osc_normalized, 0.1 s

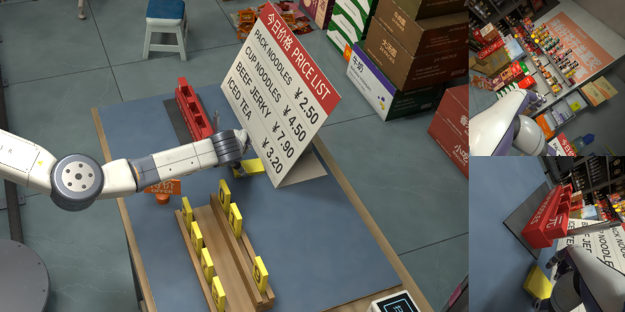R 713 -434 42, 43 -18 -89, 38 92 0, 37, tips 15 11 125, 15 83 126, 6 44 75, -10 40 66, -22 39 60. L 512 87 385, 71 -70 12, -70 -71 -5, 96, tips 15 12 123, 21 -106 124, 4 -106 125, -13 -107 122, -28 -104 102. Camera 113 -1129 1069, 43 52 -74, 80 -59 5

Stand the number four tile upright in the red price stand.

[0.001, 0.003, -0.028, 0.000, 0.000, 0.000, 0.32, 0.000, 0.006, 0.000, 0.000, -0.011, 0.000, 0.000, 0.000, 0.000, 0.000, 0.000, 0.000, 0.000, 0.000, 0.000, 0.000, 0.000, 0.000, 0.000, 0.000, 0.000, -1.00, 0.000, 0.000, 0.000, 0.000, 0.000, 0.000, 0.000, 0.000, 0.000, 0.000, 0.000, 0.000, 0.000, 0.000, 0.000]
